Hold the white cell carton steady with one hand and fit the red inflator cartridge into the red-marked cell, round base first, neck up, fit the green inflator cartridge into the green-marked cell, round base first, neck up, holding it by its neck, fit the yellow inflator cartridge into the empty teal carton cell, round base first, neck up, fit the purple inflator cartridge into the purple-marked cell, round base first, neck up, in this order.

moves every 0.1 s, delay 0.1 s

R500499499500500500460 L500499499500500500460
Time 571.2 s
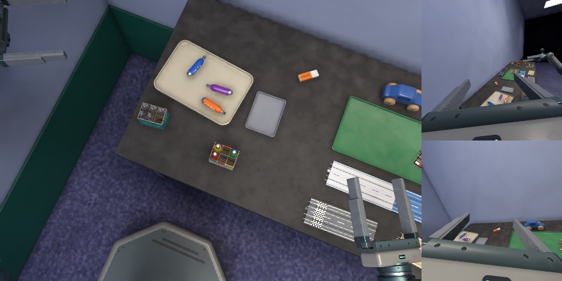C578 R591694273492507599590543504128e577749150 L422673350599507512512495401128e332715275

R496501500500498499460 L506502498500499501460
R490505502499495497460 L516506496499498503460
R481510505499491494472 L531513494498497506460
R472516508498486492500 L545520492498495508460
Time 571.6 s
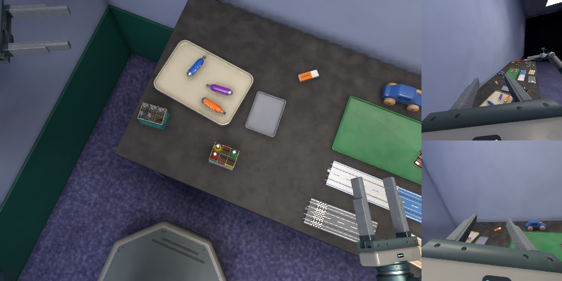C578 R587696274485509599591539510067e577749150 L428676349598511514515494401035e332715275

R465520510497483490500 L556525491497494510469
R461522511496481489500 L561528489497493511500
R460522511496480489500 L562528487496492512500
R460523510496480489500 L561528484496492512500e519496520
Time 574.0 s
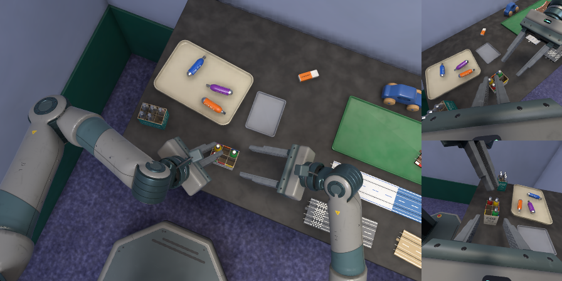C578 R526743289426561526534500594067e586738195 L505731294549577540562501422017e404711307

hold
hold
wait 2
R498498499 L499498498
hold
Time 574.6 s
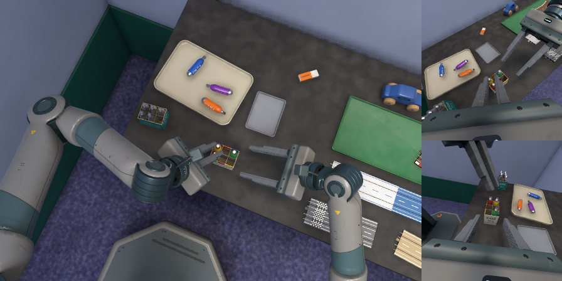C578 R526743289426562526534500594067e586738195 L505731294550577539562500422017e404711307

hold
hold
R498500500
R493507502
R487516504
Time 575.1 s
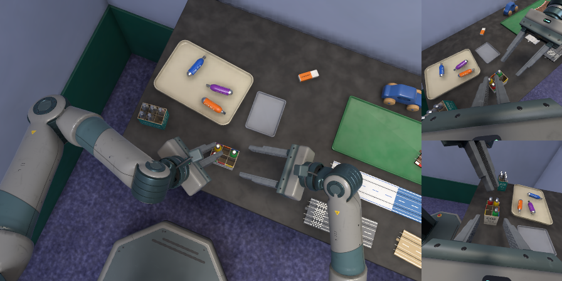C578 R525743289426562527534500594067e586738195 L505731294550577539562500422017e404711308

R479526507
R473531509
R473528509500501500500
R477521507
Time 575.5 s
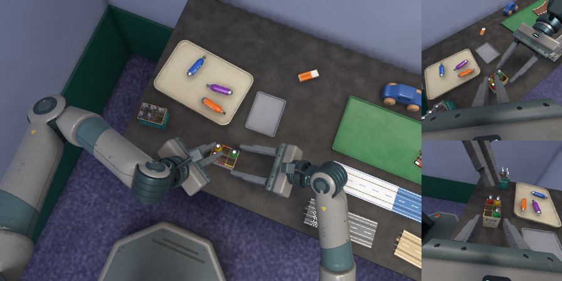C578 R518753292426561526534500594067e580743196 L505731294550577539562500422017e404711307

R486511505
R492505502
hold
R499500499
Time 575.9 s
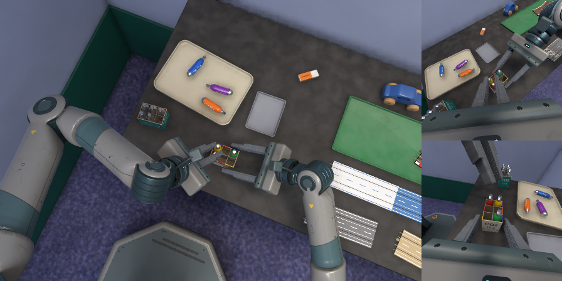C578 R514756293426561527534500594067e578744197 L505731294550577539562500422017e404711308

hold
R500499499500500500478
hold
hold
hold
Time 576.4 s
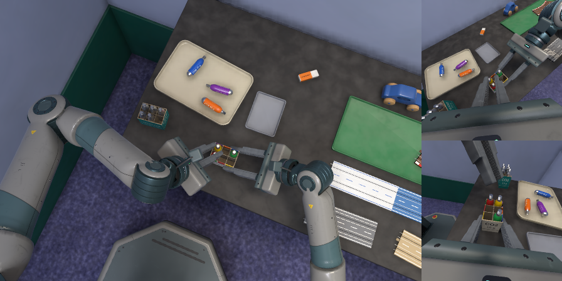C578 R514756293426561527534500594049e578744197 L505731294550577539562500422017e404711308

hold
R499499500500500500495
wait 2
R499499499 L499506499
L498513498
L498522498
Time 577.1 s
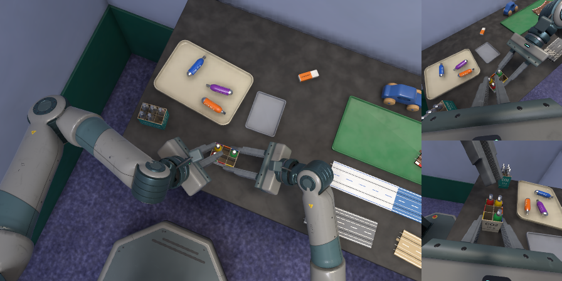C578 R514756293426561527534500594049e578744197 L505734294550577539562500422017e404712307

L498525498
L498524498
L499519498
L499511499
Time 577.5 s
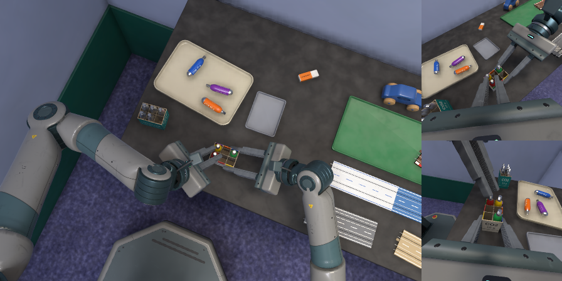C578 R514756293426561527534500594049e578744197 L504741294550577539562500422017e401717304

hold
hold
hold
L499499499500500500483
hold
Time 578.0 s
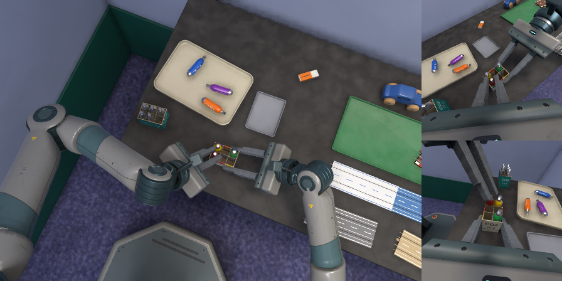C578 R514756293426561527534500594049e578744197 L504742294550577539562500422016e400718304

hold
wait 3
L500491499
L500482499
L500469499
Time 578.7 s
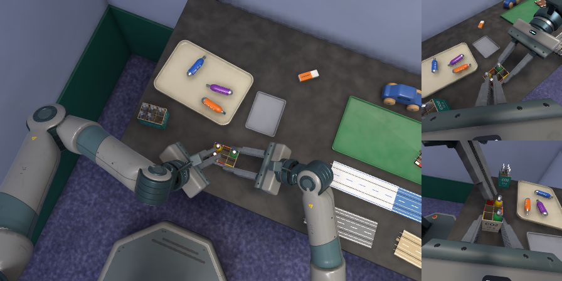C578 R514756293426561527534500594049e578744197 L504740294550577539562500422008e401717304

L499460499e512474513
L500457499500502500500
L502459498500504500500
L507470496500506500500
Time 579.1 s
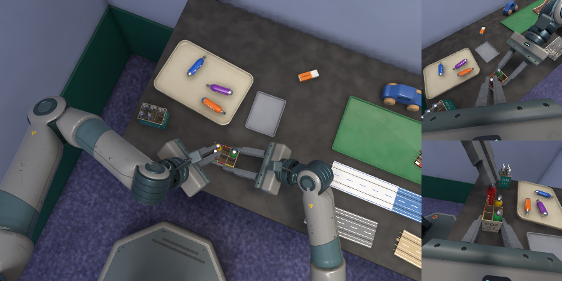C578 R514756293426561527534500594049e578744197 L505727293550577538561500420008e405708309

L512482494500506500500
L514495494500505500500
L512502494500504500500
L507504496
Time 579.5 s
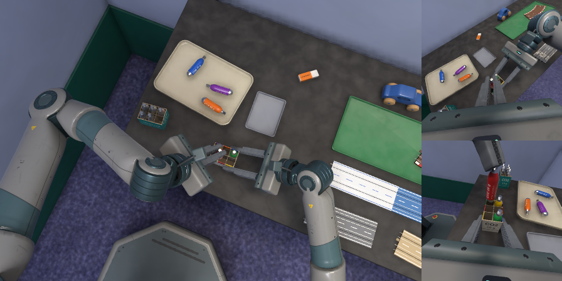C578 R514756293426561527534500594049e578744197 L509723292552578535556500417008e409705310

L503502497
hold
hold
hold
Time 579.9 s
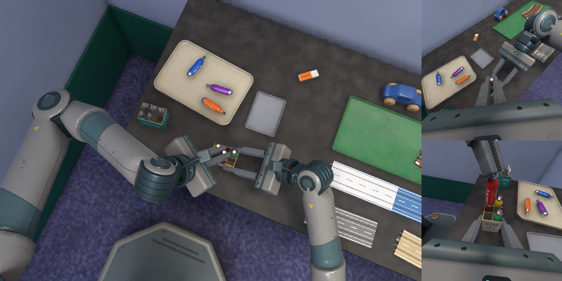C578 R514756293426561527534500594049e578744197 L510724291553578535555500416008e409706309

L499507499
L499516499
L499525499
L499530499
L499533499501500499500
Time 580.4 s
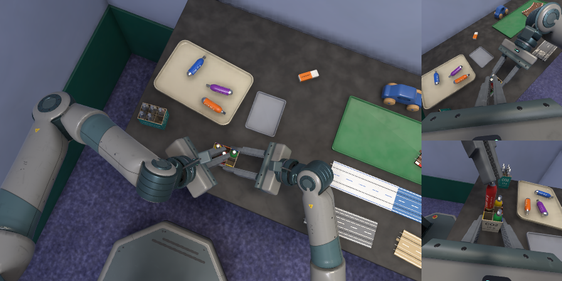C578 R514756293426561527534500594049e578744197 L510731291553578535555500416008e407711307

L499532500
L499526500
L499519500
L499511499
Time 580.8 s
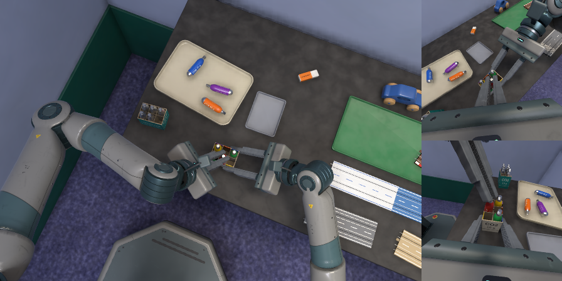C578 R514756293426561527534500594049e578744197 L510740291553577535555500416008e403717304

hold
hold
hold
L499501499499500501510
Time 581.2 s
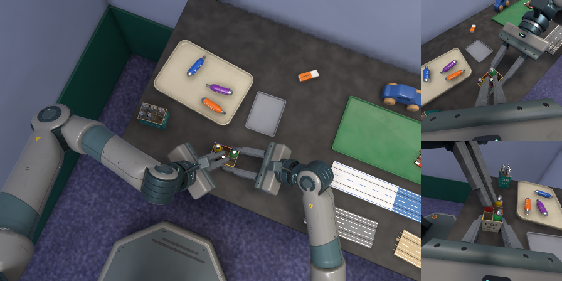C578 R514756293426561527534500594049e578744197 L510742291553577536555500416008e403718304

L499501499499500501509
hold
hold
L499497499
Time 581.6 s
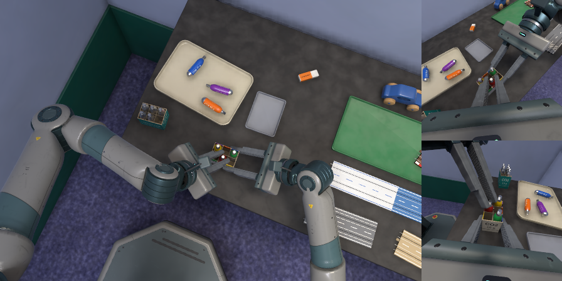C578 R514756293426561527534500594049e578744197 L510743291553577535555500416017e403718304

L499490499
L500483499
L503478501500501499500
L507479503501503499500
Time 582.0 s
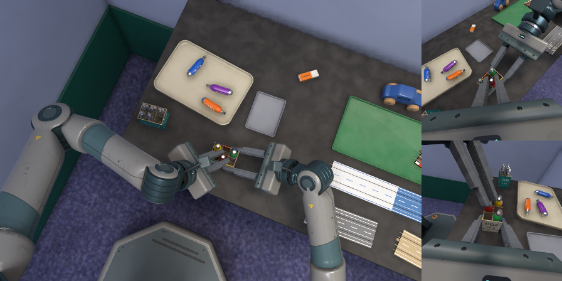C578 R514756293426561527534500594049e578744197 L510740291553577535555500416017e404716305

L514486506501505499500
L519494509501507499500e503490505
L517506507500506499500e499498501
L511515505501504499500e495505498
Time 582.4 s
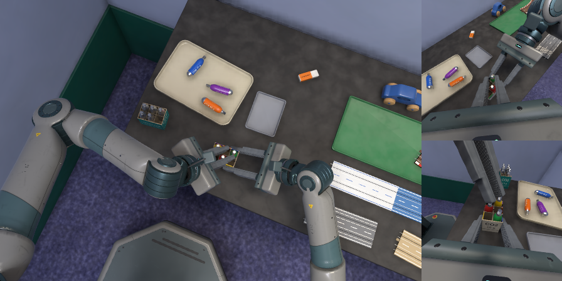C578 R514756293426561527534500594049e578744197 L515736294556577532550500413017e406713306

L504520502
L501519500
L500512499500501499500
hold
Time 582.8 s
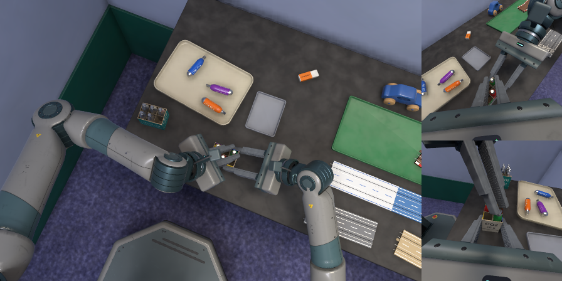C578 R514756293426561527534500594049e578744197 L517742295557576531547501412017e404716305

L499501499
hold
hold
L499499499500500500483
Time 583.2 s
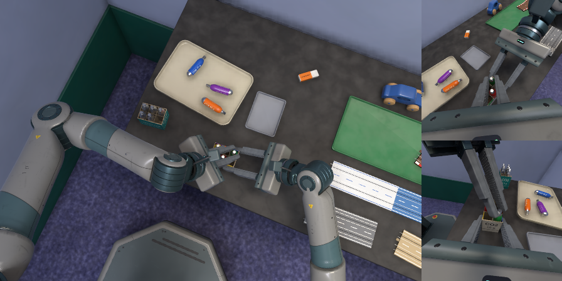C578 R514756293426561527534500594049e578744197 L517743295557576531547500412017e404716305

hold
hold
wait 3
L499490500
L499480500
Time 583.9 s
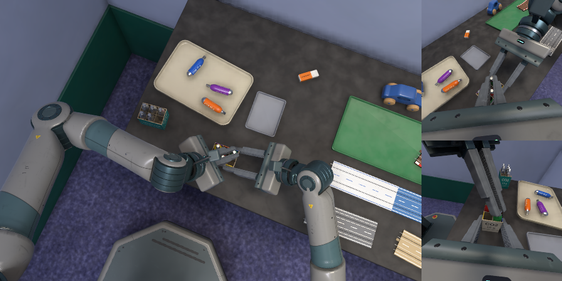C578 R514756293426561527534500594049e578744197 L517742295557576531547500412008e404716305

L500465499
L500454499
L499448499500501500500
L498448499500503500500
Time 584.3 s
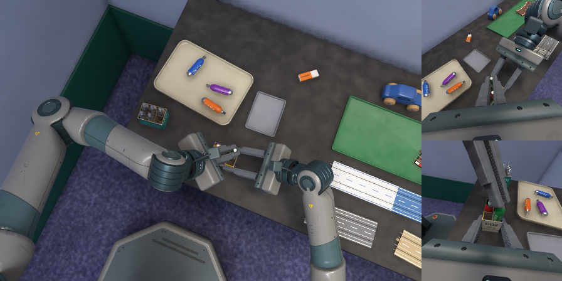C578 R514756293426561527534500594049e578744197 L517729295558576531547500412008e408709308

L493458498500504500500
L486470497500504500500e489478510
L474483497500504500500
L465493497500504500500
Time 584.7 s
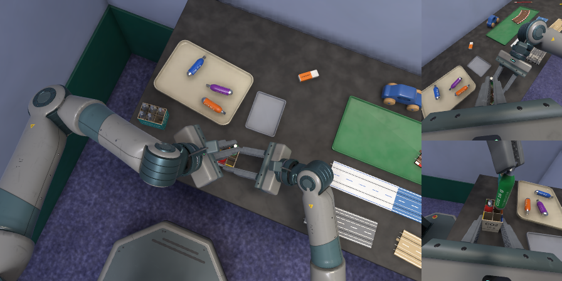C578 R514756293426561527534500594049e578744197 L515718294559576528543500410008e406700312

L466504497500504500500
L474513497
L485520497
L493521498
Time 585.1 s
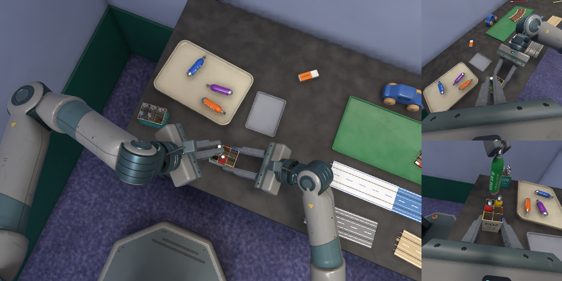C578 R514756293426561527534500594049e578744197 L504721293560576526540500408008e395703311

L498515499
hold
hold
L499500499
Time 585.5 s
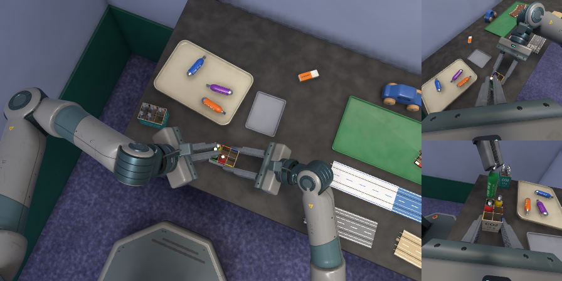C578 R514756293426561527534500594049e578744197 L504725293560576526540500408008e393706310

hold
hold
L499507499
L499516499
L499525499
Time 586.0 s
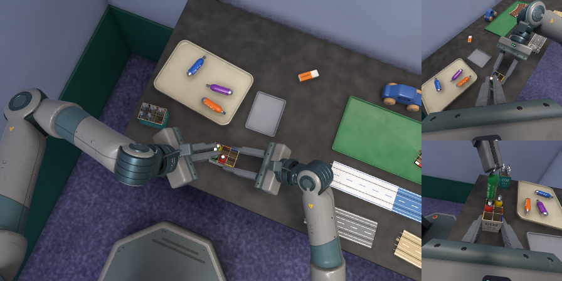C578 R514756293426561527534500594049e578744197 L504727293560576526540500408008e392707309

L499530499
L499532499
L499531499
L500526499
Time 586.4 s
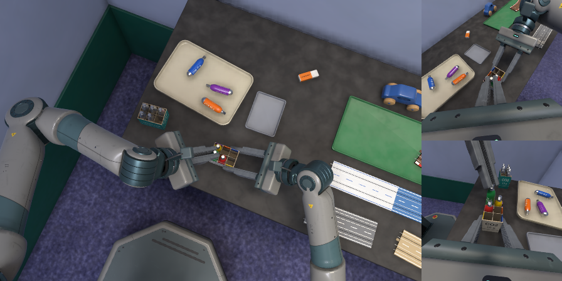C578 R514756293426561527534500594049e578744197 L504738293560576526539500408008e389714305

L499520499
L499511499
L499505499
hold
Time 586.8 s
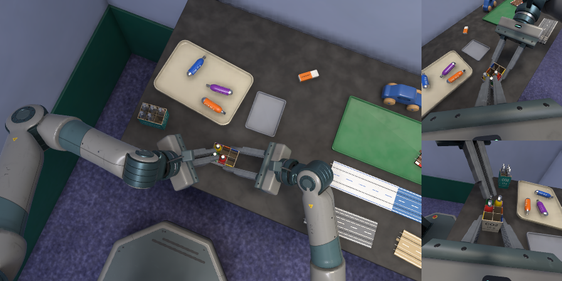C578 R514756293426561527534500594049e578744197 L504743293560576526540500408008e388718303

hold
L499501499500500500510
L499501499500500500509
hold
hold
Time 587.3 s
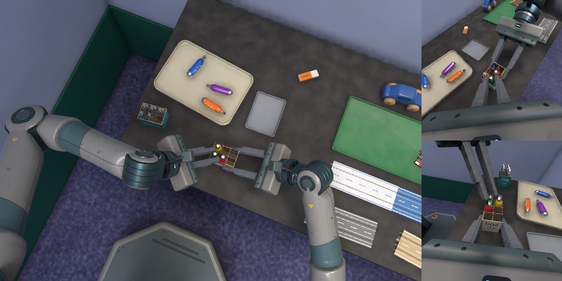C578 R514756293426561527534500594049e578744197 L504743293560576526540500408017e387718303

L500493499e501493504
L500484499
L500478500
L501479501499498502500
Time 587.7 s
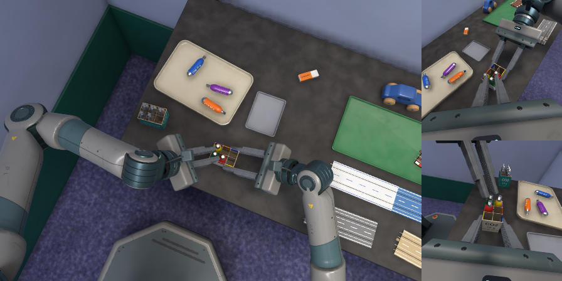C578 R514756293426561527534500594049e578744197 L504739293560576526540500408017e388715304

L502485505498494504500
L504491508496490506500
L506497511495487508500
L507500513494485510500
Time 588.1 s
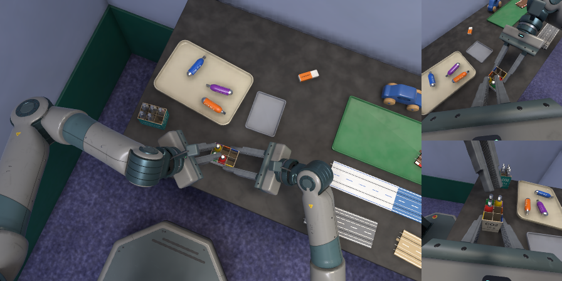C578 R514756293426561527534500594049e578744197 L505736296553580528548499412017e396711307

L506503512495485510500
L505505510496488508500
L502509505498492505500
L500514503
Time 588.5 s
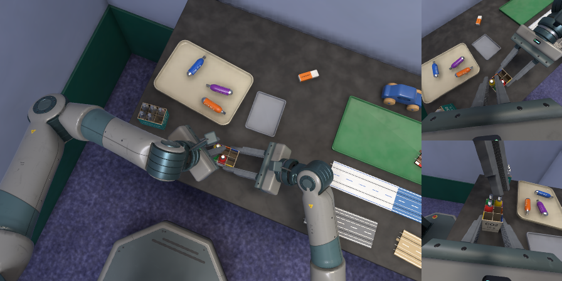C578 R514756293426561527534500594049e578744197 L507738299540586530560500420017e406710308

L499514501
L499510500500499500500
hold
hold
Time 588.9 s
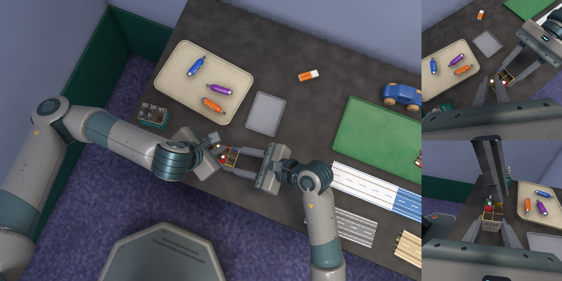C578 R514756293426561527534500594049e578744197 L507742300539587531562500421017e406712307

hold
L500499499500500500483
hold
hold
hold
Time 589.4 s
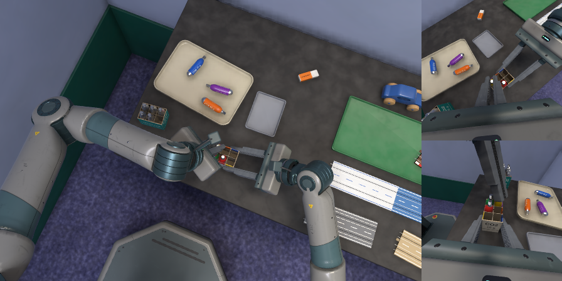C578 R514756293426561527534500594049e578744197 L507742300539587531562500421008e406712307

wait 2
L499488499
L499476499
L499461499
L499453499500502500500e507461516
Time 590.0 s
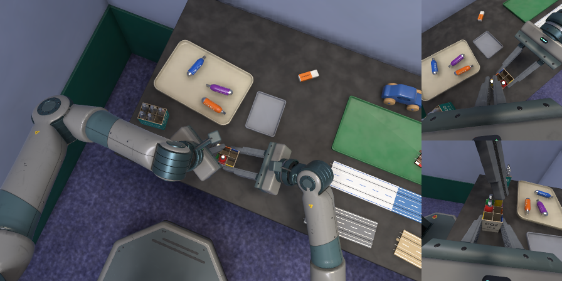C578 R514756293426561527534500594049e578744197 L507738300539587531562500421008e408709308

L499448499500507500500e501450519
L498448499500514500500e492450518
L491456502500519500500e478462513
L482466507500522500500
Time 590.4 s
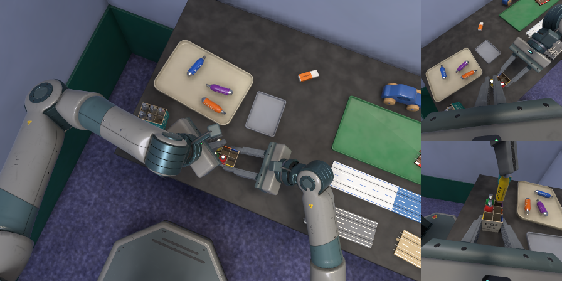C578 R514756293426561527534500594049e578744197 L506720300543587526551501414008e406693314

L469480513499523500500
L458491518499523500500
L451498522500523499500
L448501524500524499500
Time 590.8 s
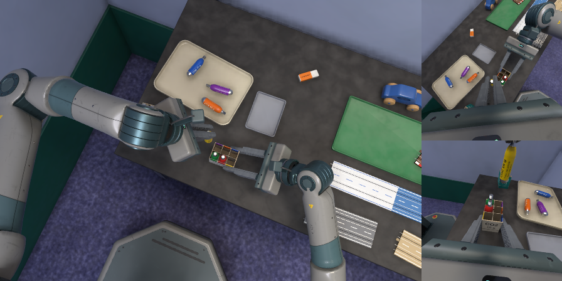C578 R514756293426561527534500594049e578744197 L494715305548587513527500404008e386690314

L447502524500524500500
L447501524500524500500
L448501523500523500500
L451501522500522500500
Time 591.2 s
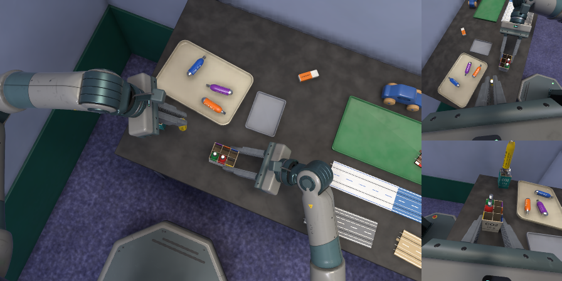C578 R514756293426561527534500594049e578744197 L479716312550587501502500400008e365689308

L459501518500519500500
L469501513501514500500
L482500507501509500500
hold
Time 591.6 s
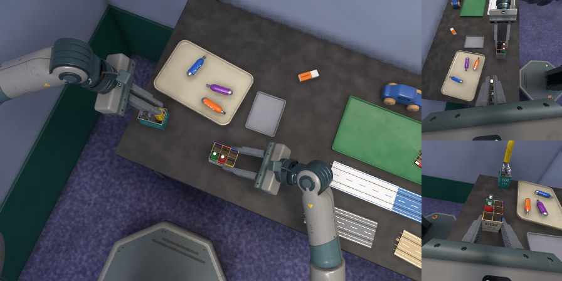C578 R514756293426561527534500594049e578744197 L465716318550586491482500402008e355689304

hold
hold
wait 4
L501499498
hold
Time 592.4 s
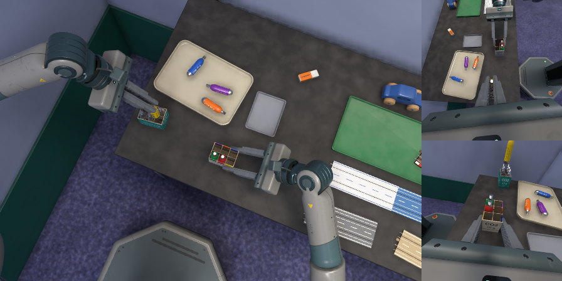C578 R514756293426561527534500594049e578744197 L464716319549586490479500402008e355689304

hold
hold
L500506499
L501514499500499501500
L501521499
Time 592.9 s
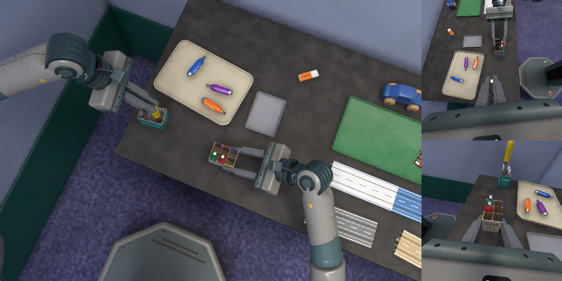C578 R514756293426561527534500594049e578744197 L465718318549587490479500402008e355690304

L501524499
L500524499500500500500
L499525499
L499528499
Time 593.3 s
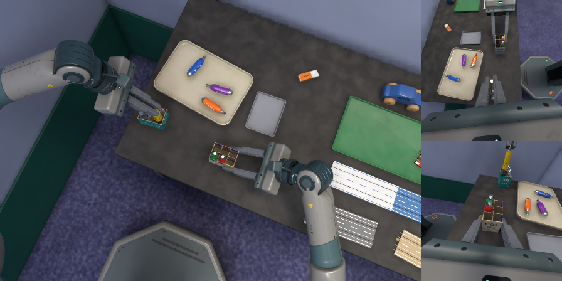C578 R514756293426561527534500594049e578744197 L465726318549587490480500402008e354694303

L499531499
L500532499
L500529499
L500523499
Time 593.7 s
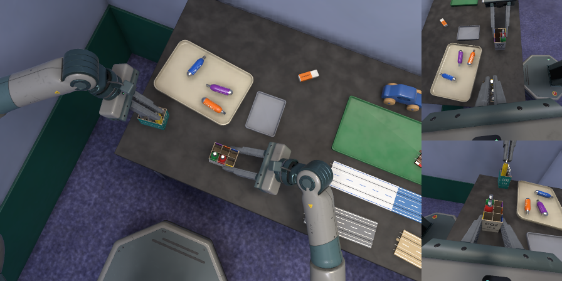C578 R514756293426561527534500594049e578744197 L465738319549587490480500402008e353699300

L500517499
L500510498
hold
hold
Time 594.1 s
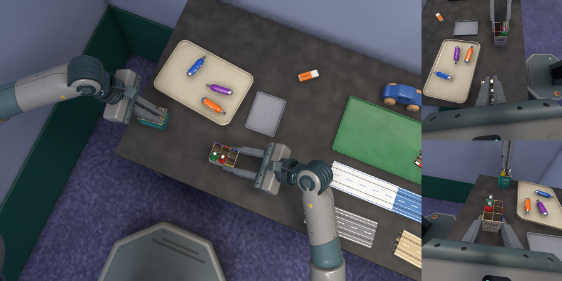C578 R514756293426561527534500594049e578744197 L465742319549587490480500402008e353701299

hold
L500500499500500500510
L500500499500500500505
hold
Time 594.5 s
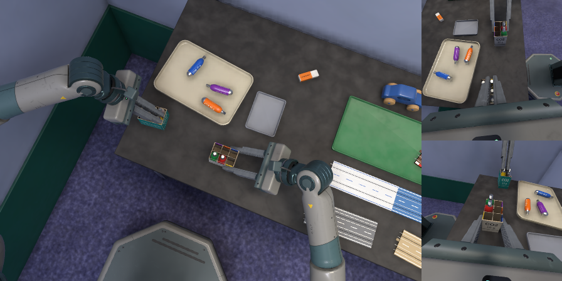C578 R514756293426561527534500594049e578744197 L465742318549587490480500402018e353701299

hold
L500493499
L500483499
L503473501
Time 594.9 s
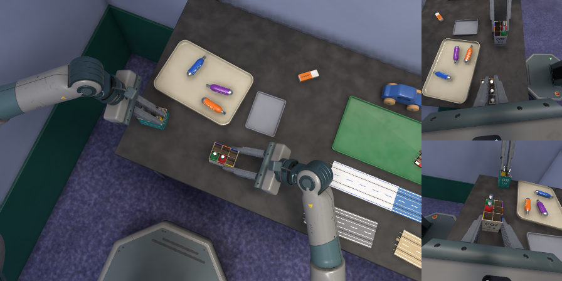C578 R514756293426561527534500594049e578744197 L465741319549587490480500402013e353700300

L506468504500500499500
L515473512499501497529
L526484523498502495500
L537496533498503492500
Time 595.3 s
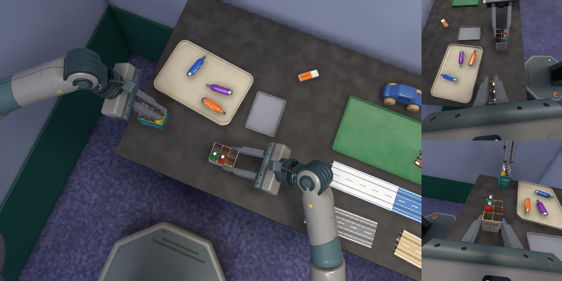C578 R514756293426562527534500594049e578744197 L469732322551585489479500402042e357697303

L545504540498504490500
L548510543498504489500
L549514544497503489500
L546522542497503489500
